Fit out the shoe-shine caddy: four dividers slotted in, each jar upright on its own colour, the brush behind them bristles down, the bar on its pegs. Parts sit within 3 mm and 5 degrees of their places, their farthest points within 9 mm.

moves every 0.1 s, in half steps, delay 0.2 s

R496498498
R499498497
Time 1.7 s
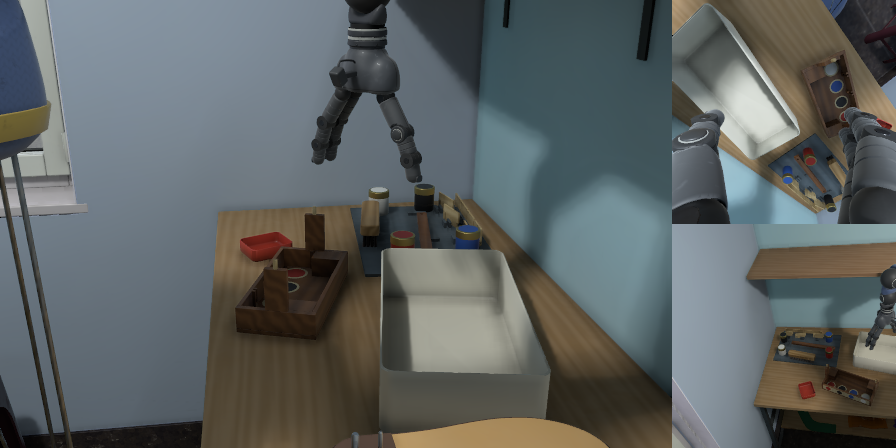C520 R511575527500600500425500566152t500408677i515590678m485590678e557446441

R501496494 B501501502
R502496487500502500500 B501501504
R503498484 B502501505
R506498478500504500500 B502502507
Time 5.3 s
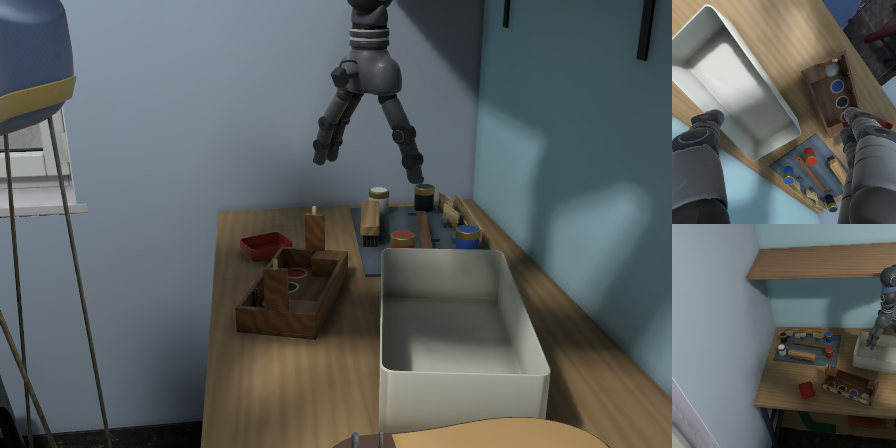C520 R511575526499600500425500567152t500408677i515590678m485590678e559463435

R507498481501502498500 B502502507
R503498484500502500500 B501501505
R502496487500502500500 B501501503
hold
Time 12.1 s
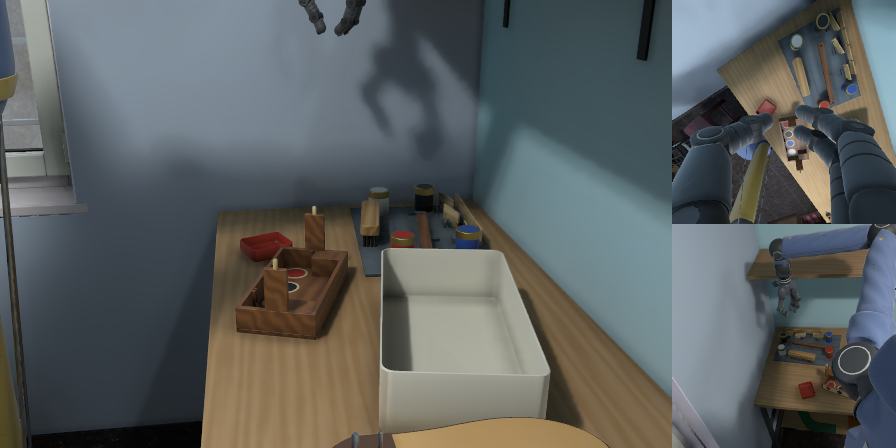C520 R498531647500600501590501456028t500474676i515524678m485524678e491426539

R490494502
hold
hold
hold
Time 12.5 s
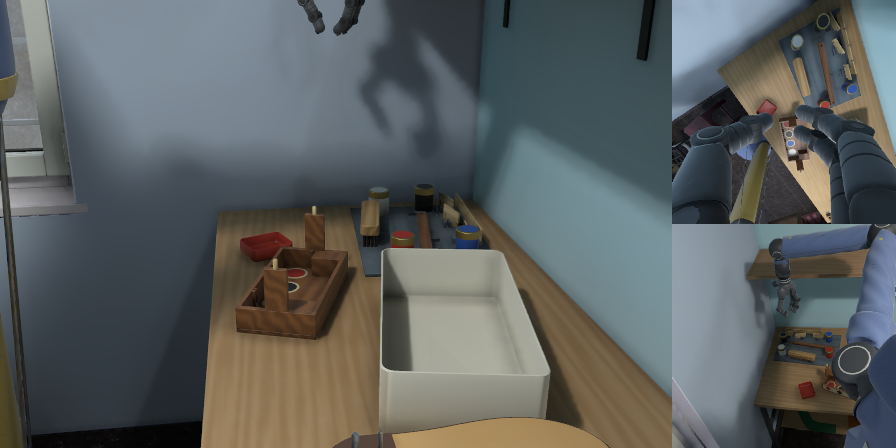C520 R497531647500600501590501456028t500474676i515524678m485524678e491426539

R496500500
R496504500
R496508500e499514515
R496514500e499524515
R497522501e500532513
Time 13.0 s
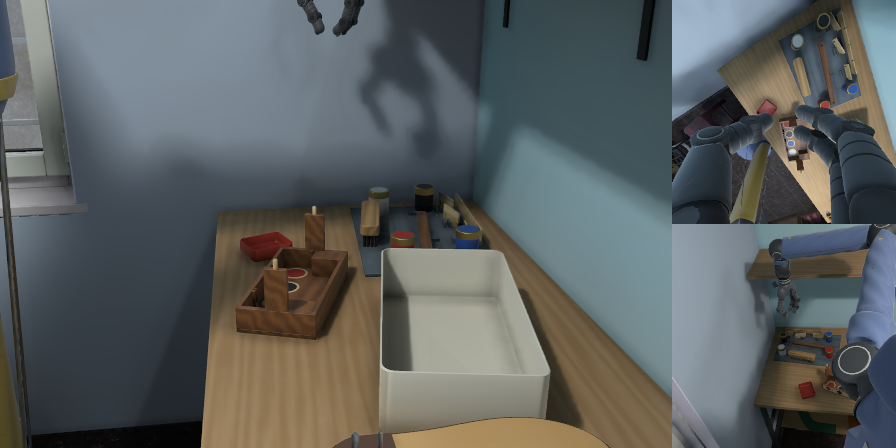C520 R497532647500600501590501456028t500474676i515524678m485524678e491427539

R497528501e502536514
R496534500e502540514
R496540500e502542514
R496544498e502544514
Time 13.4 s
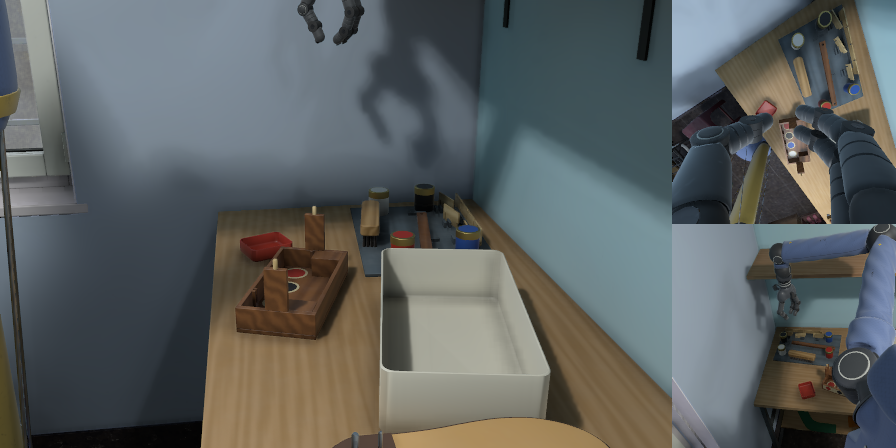C520 R497538647500600501590501456028t500474676i515524678m485524678e491434540

R497536501e500540513
R496536500e500542513
R496536500e500544513
R496540500e500546513
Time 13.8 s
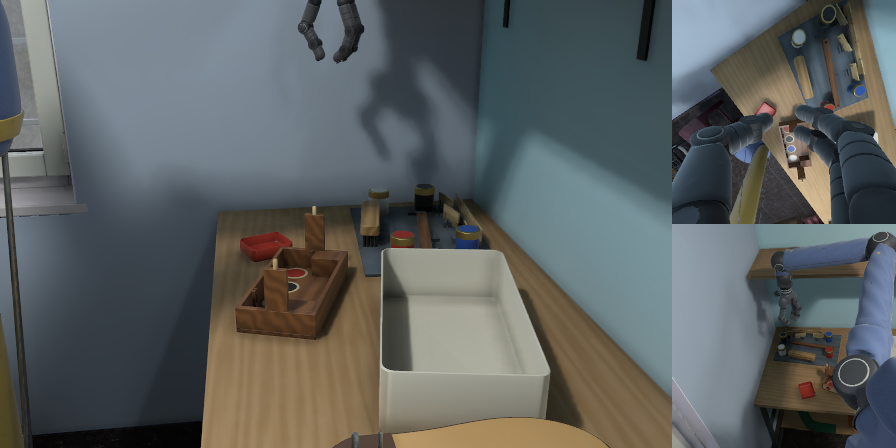C520 R497548647500600501590501456028t500474676i515524678m485524678e491442540

R497542501e500548513
R497540501e501550512
R496542500e503550512
R496532498e501542512
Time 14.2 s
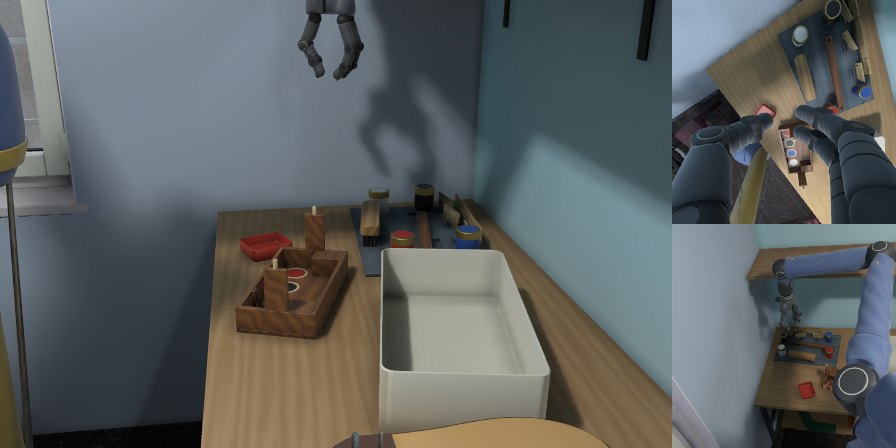C520 R497557647500600501590501456028t500474676i515524678m485524678e491452540

R498532499e500540513
R496538500e500544513
R496540500e500546513
R497540501e500548513
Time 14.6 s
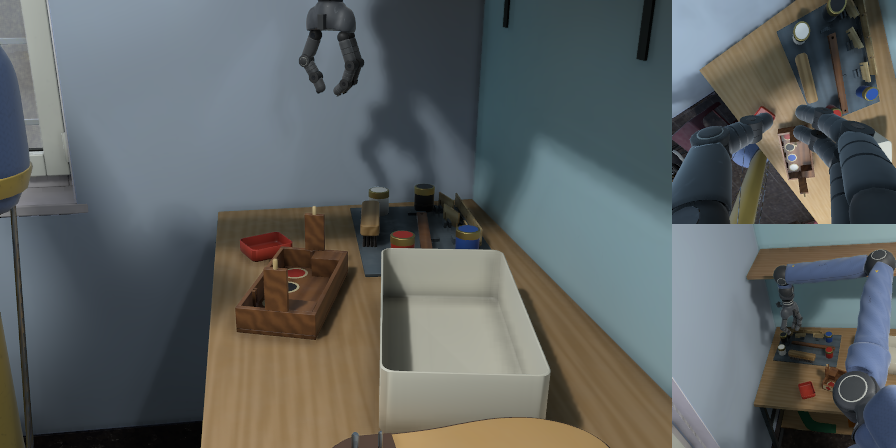C520 R497566647500600501590501456028t500474676i515524678m485524678e491460540

R497542501e501550512
R496542500e501550512
R496542498e501550512
R498540499e501548512
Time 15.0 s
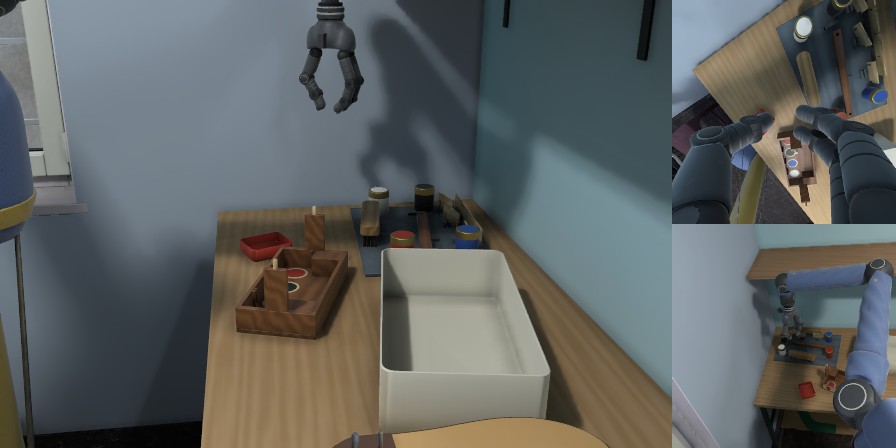C520 R497576647500600501590501456028t500474676i515524678m485524678e491470540

R497538501e500546513
R497540501e500548513
R496542500e501550512
R496544500e501550512
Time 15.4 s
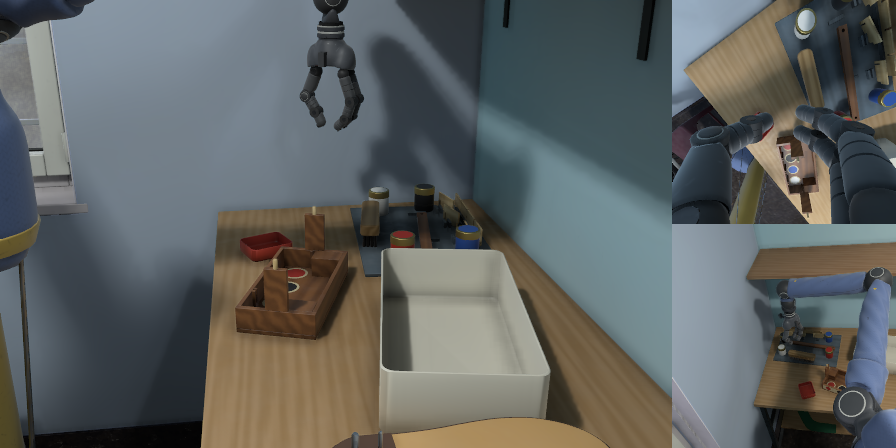C520 R497585647500600501590501456028t500474676i515524678m485524678e491480540

R498542499e501548512
R498540499e501548512
R496538500e501548512
R496540500e501548512
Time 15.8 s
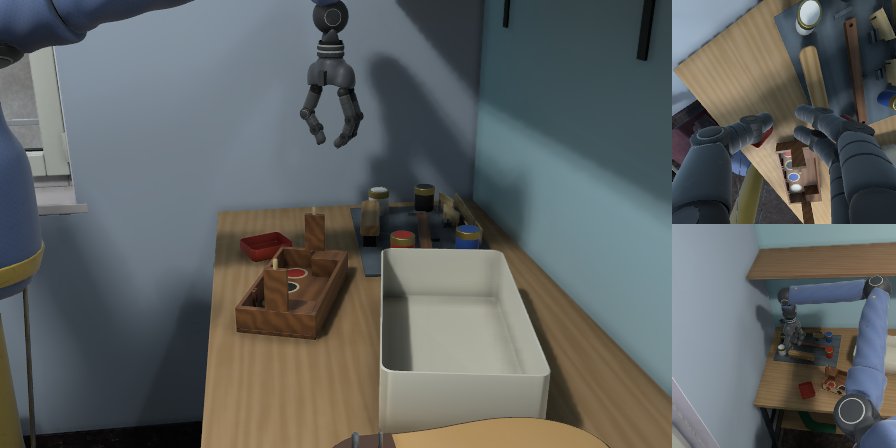C520 R497595647500600501590501456028t500474676i515524678m485524678e491490540

R497540501e501546512
R498540499e501546512
R498538499e501546512
R497536501e501544512
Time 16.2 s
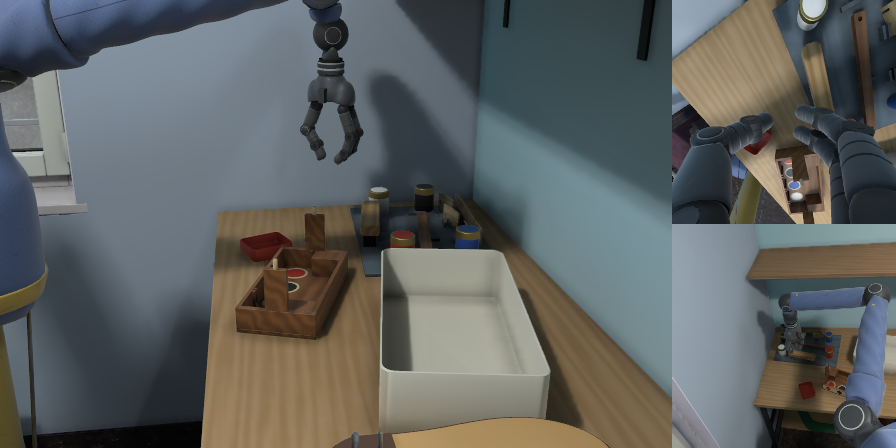C520 R497604647500600501590501456028t500474676i515524678m485524678e491499540

R496536500e501542512
R496534500e501540512
R498532499e501540512
R498532499e501540512
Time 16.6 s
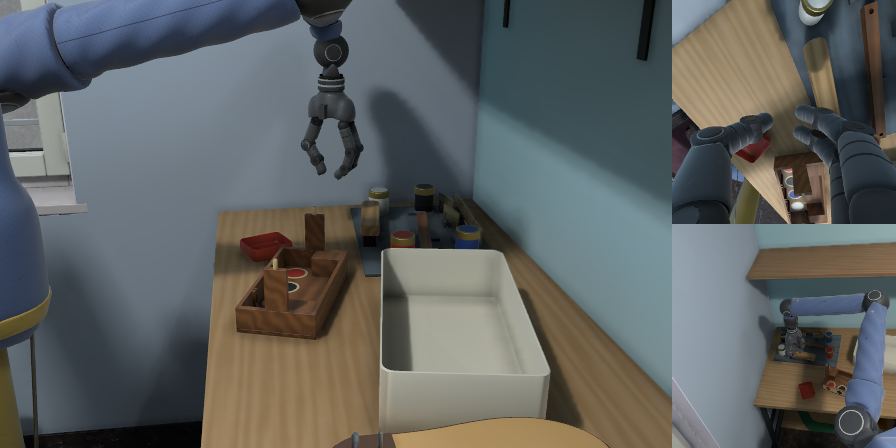C520 R497613647500600501590501456028t500474676i515524678m485524678e491507540

R497532501e501540512
R497532501e501540512
R498532499e501540512
R496530498e499538511
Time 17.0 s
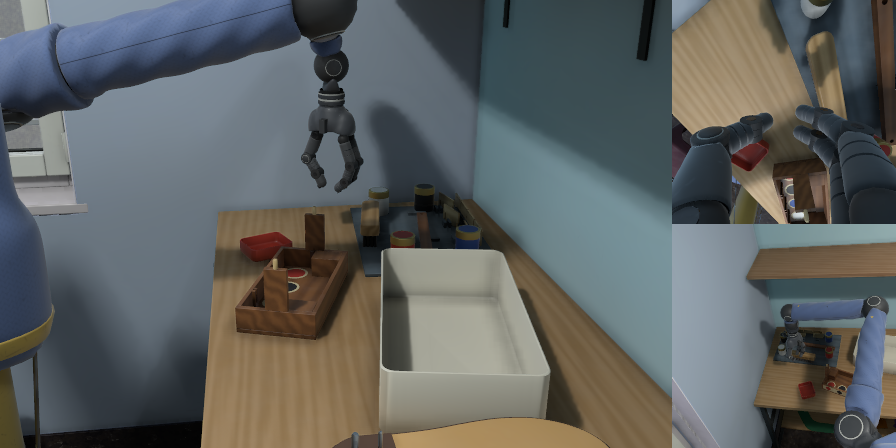C520 R497621647500600501590501456028t500474676i515524678m485524678e491515540

R496530500e499540511
R497526501e499542511
R497520501e502534510
R498514499e502524510
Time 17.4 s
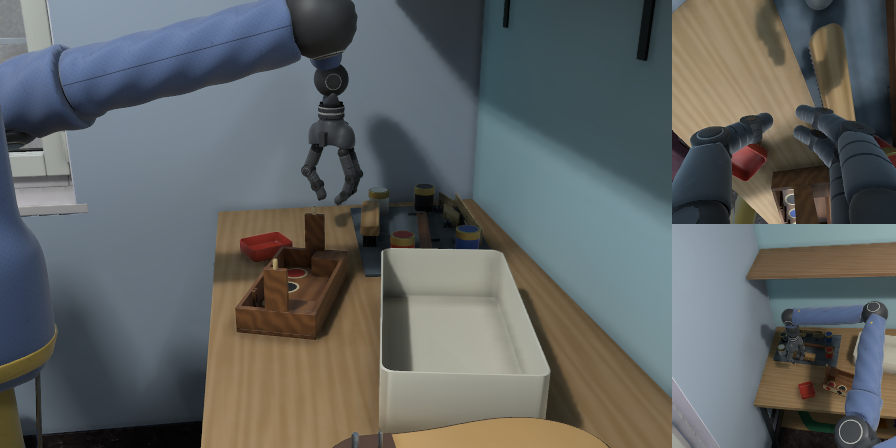C520 R497628647500600501590501456028t500474676i515524678m485524678e491523540

R498508499e501514512
hold
hold
hold
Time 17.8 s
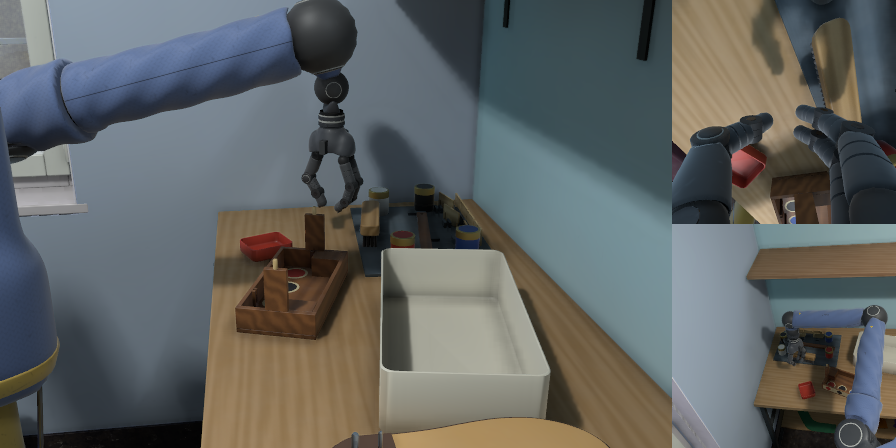C520 R497631647500600501590501456028t500474676i515524678m485524678e491526540

hold
R508494502500498500500t500504500i500495500m500495500e494480517
R524486505500494500500e487456523
R553484510499490502500t500505500i500495500m500495500
R582488514501486503500t500504500i500496500m500496500
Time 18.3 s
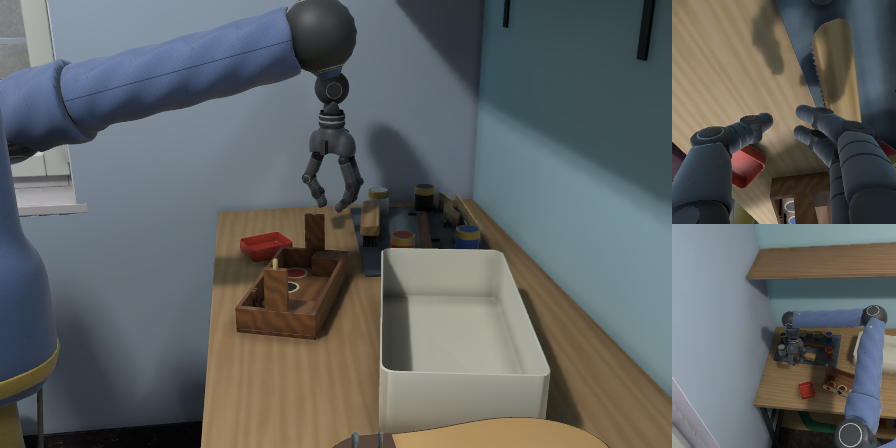C520 R499630647500600500590501457024t500476676i515522678m485522678e489521541

R606494519501482503500t500503499i500497499m500497499
R613498523502480501500t500511496i500491497m500491497e497502558
R587498517502484501500t500503499i500497499m500497499
R550498511502490501500t500508497i500494498m500494498e492486545
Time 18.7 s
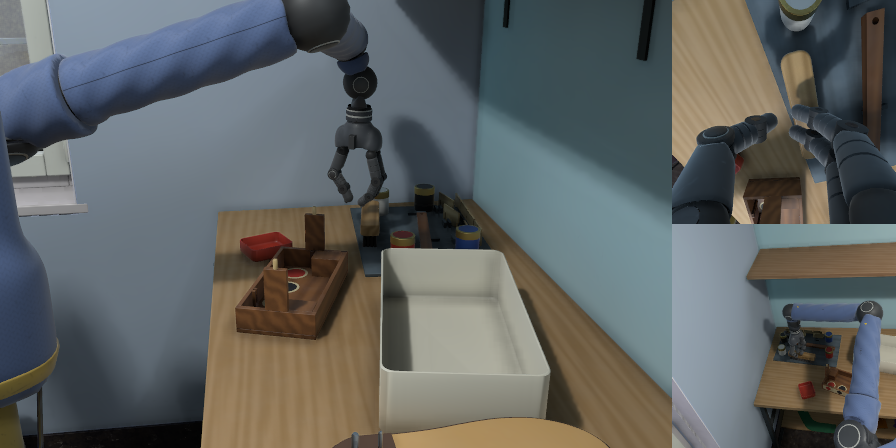C520 R518628651497600500595503468014t500481676i515517677m485517677e488517550

R535498505501494498500t500498501i500501501m500501501e480456548
R533498505501494498500t500495503i500504502m500504502e472444555
R534500507501492498500t500494503e471452561
R536500508501494498500e474464561
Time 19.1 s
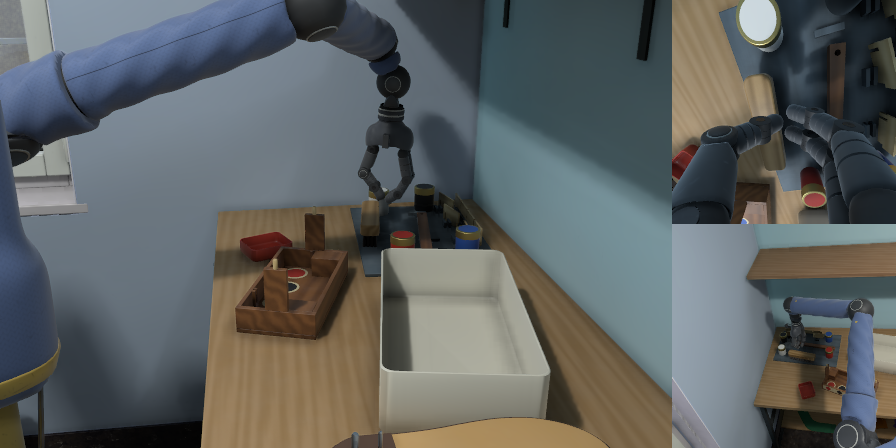C520 R531629653496600500597504475004t500486674i515513676m485513676e484508559

R539502507502494501500e474470565
R549500508502492501500e474480574
R556500509502490501500e476492579
R557502509502488501500e480506579
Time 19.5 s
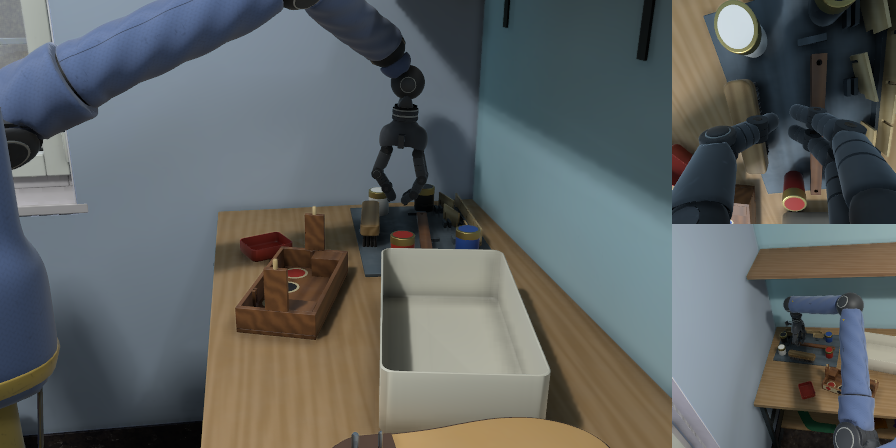C520 R540629655495600500598505480012t500482676i515517678m485517678e478500572

R567504512502488501500e485524584
R594506516502484501500e489554599
R610510519502480501500e497586605
R609512518502480501500e509610588
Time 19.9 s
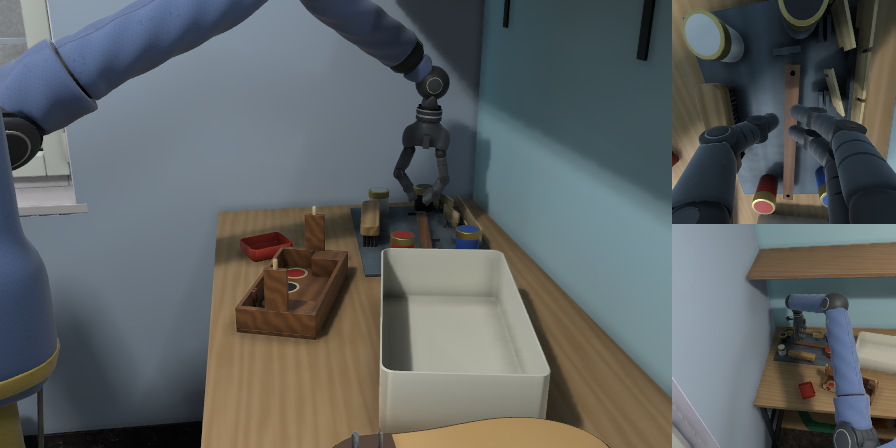C520 R555630657493600500599507489012t500482676i515517678m485517678e473502590

R591512514502484501500e517616561
R558508508503490499500
R531506504502494496500
hold
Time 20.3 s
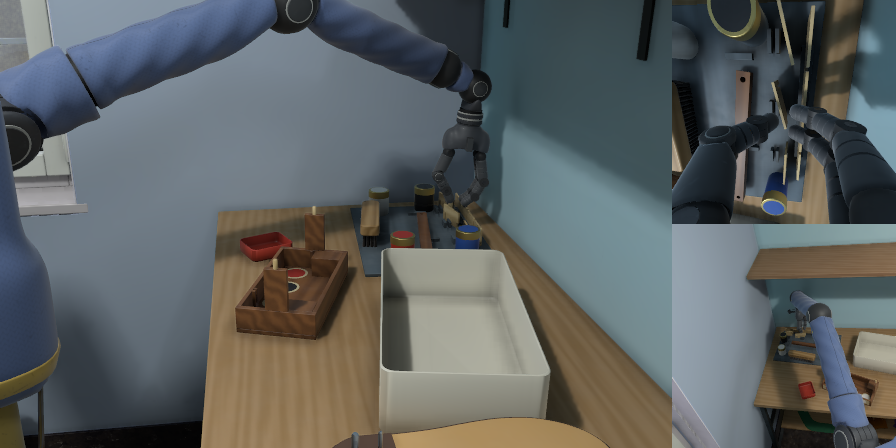C520 R577633661490599498599510503012t500482676i515517678m485517678e475521603

R500498500501500498500
hold
hold
R499510502
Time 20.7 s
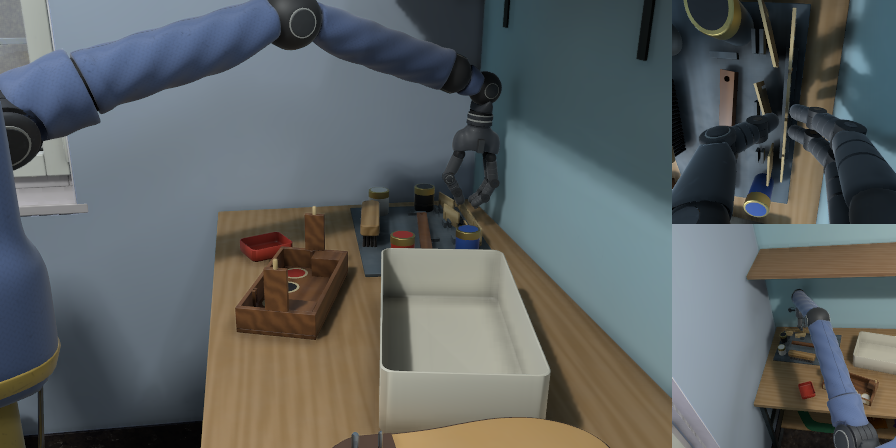C520 R579634661491600499599509505012t500482676i515517678m485517678e476523603

R501520503
R501524503501500498500
R500522500
R496516498
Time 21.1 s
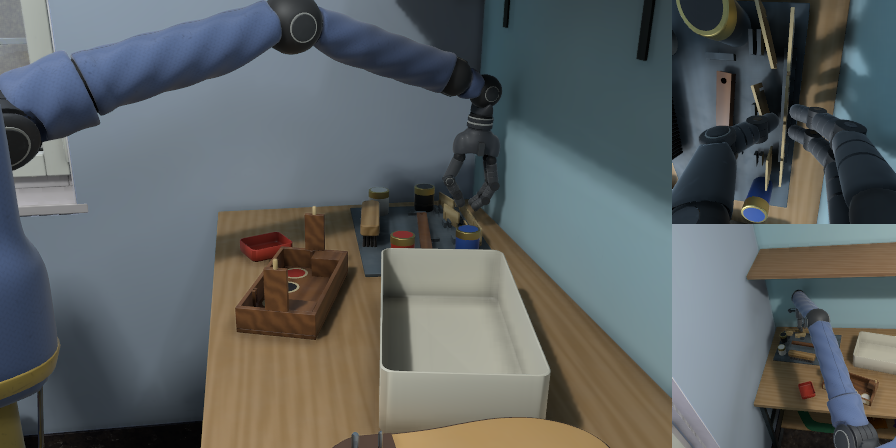C520 R580637662491600499600509505012t500482676i515517678m485517678e476527604

R497510496
hold
hold
hold
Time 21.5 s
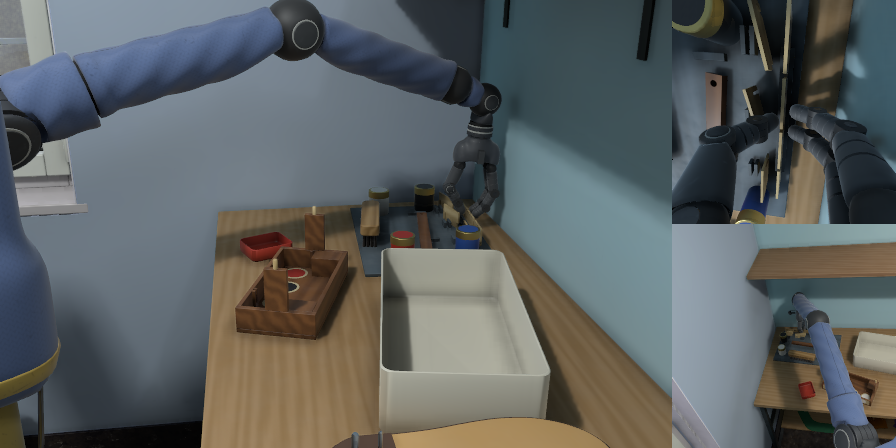C520 R581641662492600499600508505012t500482676i515517678m485517678e477529604

R495498497t500505500i500495500m500495500
R493500497
Rt500505500i500495500m500495500
R497498496t500505500i500495500m500495500
Rt500505500i500495500m500495500
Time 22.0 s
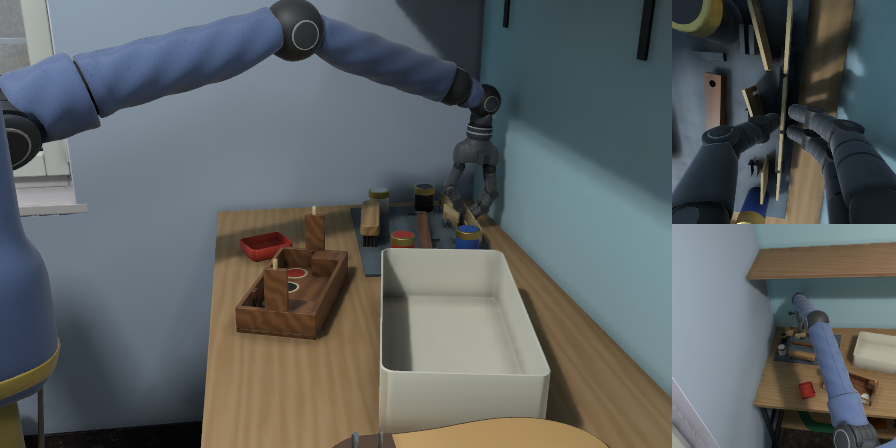C520 R580641662492600499600508505004t500486676i515513678m485513678e477528604

Rt500501499i500499499m500499499
Rt500511494i500491495m500491495
R497496496t500522487i500483491m500483491
R497486496t500529483i500477488m500477488
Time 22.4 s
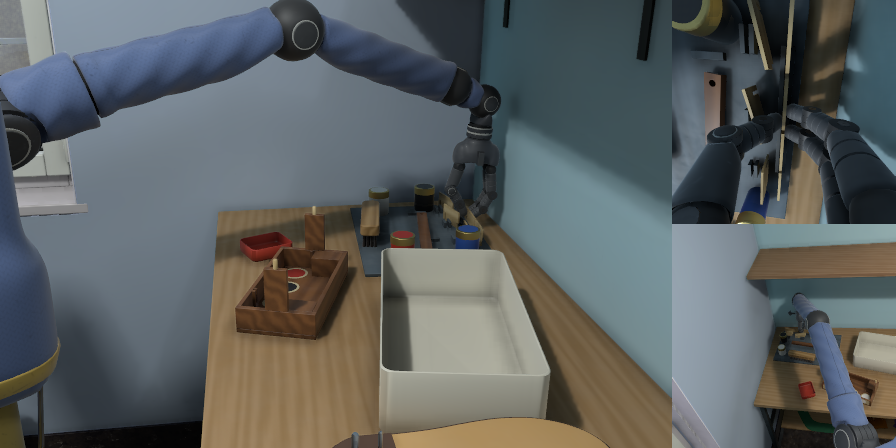C520 R580641662492600499600508505001t500487677i515511678m485511678e477528604

R495472497
R489452495500502500500
R481436489500504500500
R458430476500508500500e482428487
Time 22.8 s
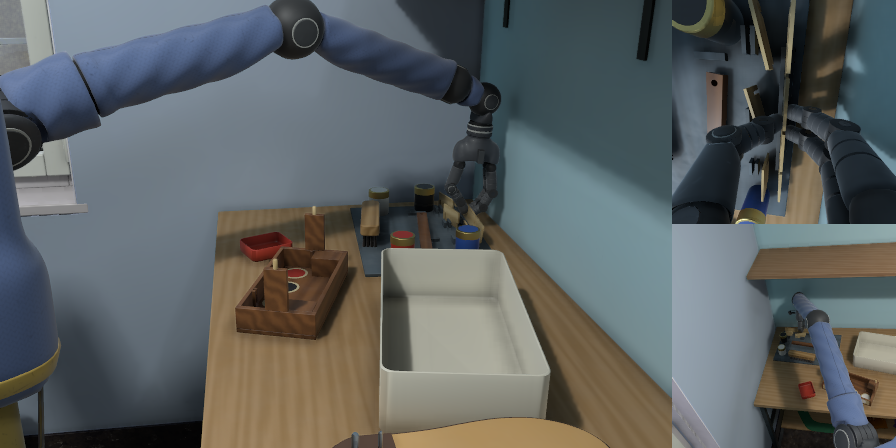C520 R580638662492600499600508505000t500490675i515510677m485510677e476524604

R435434465502510501500e468400483
R413440450502514501500e458388482
R398450434501518503500e449388476
R393462423501520503500e452396466
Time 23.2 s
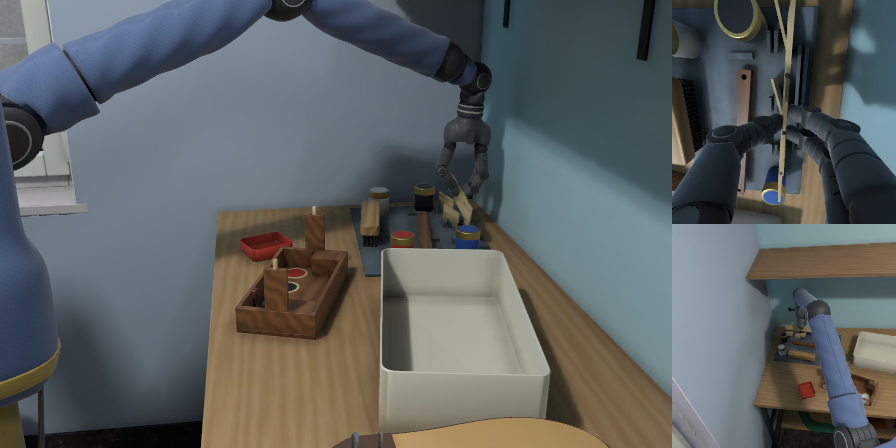C520 R569624657493600500600507499000t500490675i515510677m485510677e467498599

R394470415499520502500e455406454
R398478407499520502500e460420448
R399484404500520504500e463428447
R404488399500522504500e465438448
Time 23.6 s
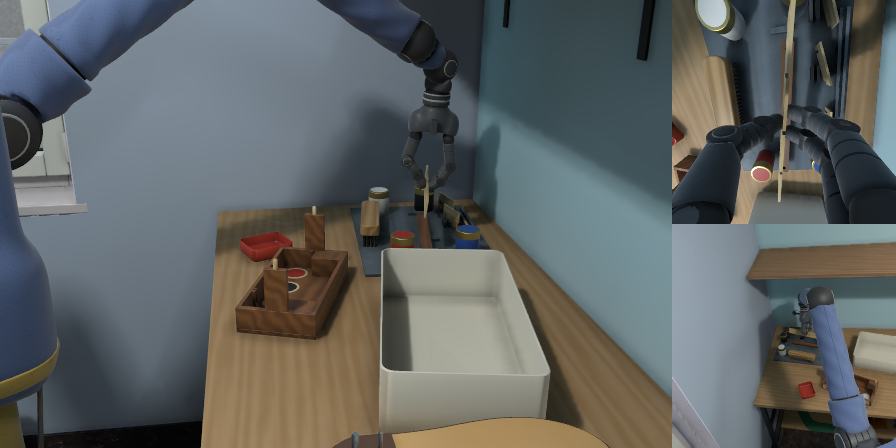C520 R546617641494600501598507484000t500490675i515510677m485510677e453472589

R409492397499522502500e466446446
R409496393497522501500e468452445
R411498394498520504500
R419502400498518504500e469466472
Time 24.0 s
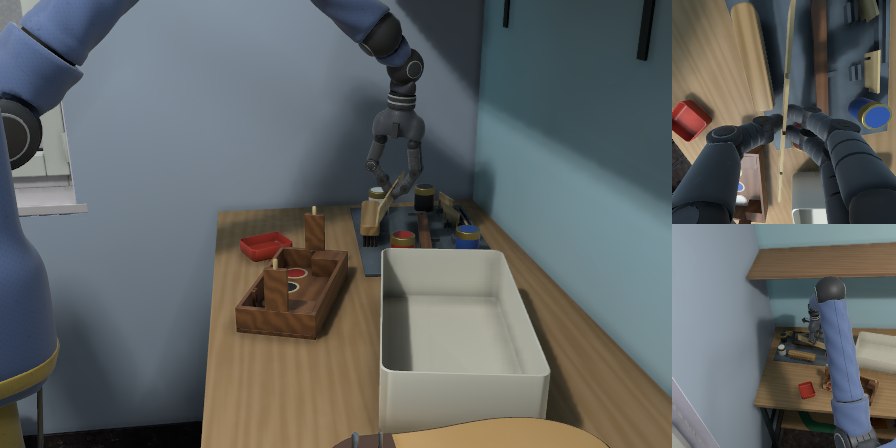C520 R526616619494600503595507468000t500490675i515510677m485510677e442456576

R432506410499518502500e459478527
R438506420499516502500e455488567
R431510412497516501500e459496573
R424514398497518501500e467500564
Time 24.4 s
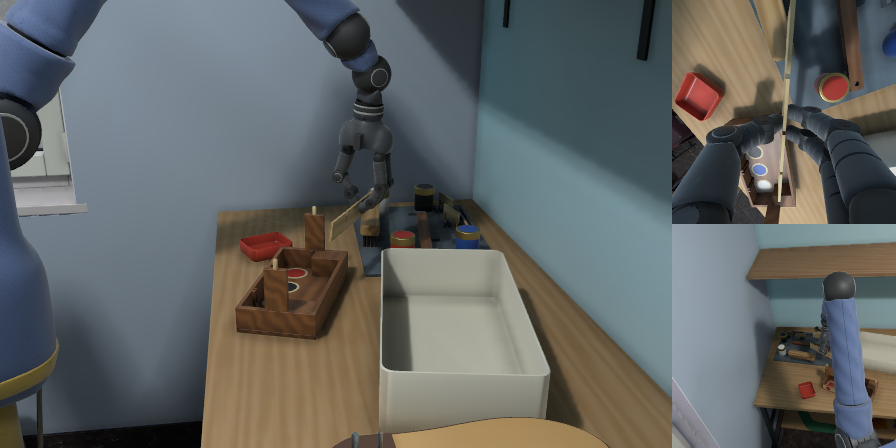C520 R509616599493600505589508455000t500490675i515510677m485510677e431449578

R419518391499520502500e477516577
R420524394501520503500e491540604
R430530414499516502500e508558605
R447534435499512502500e524564589
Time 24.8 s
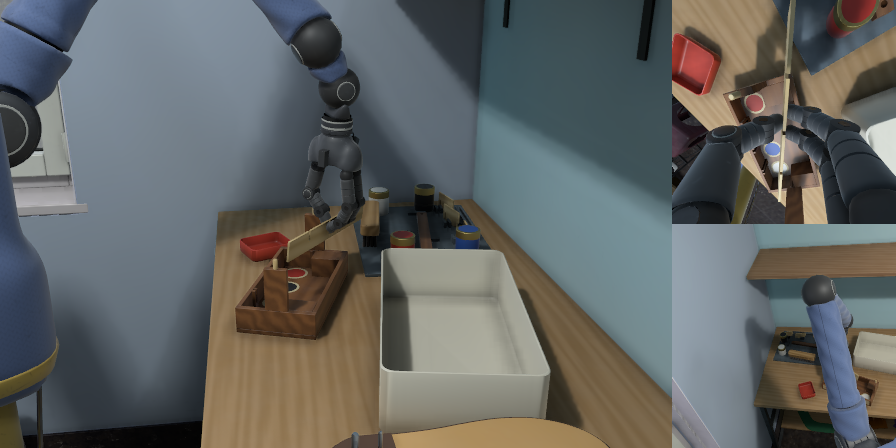C520 R492620577494600505582508443000t500490675i515510677m485510677e424451595

R466530460499508502500e527558564
R483522479e525544541
R495510491e517528521
Re510514507
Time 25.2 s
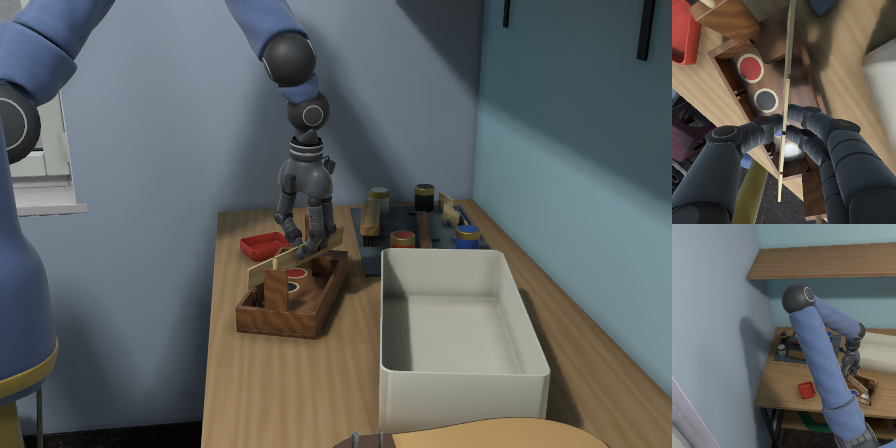C520 R482627565494600505577508437000t500490675i515510677m485510677e428461610

hold
R498496499
hold
hold
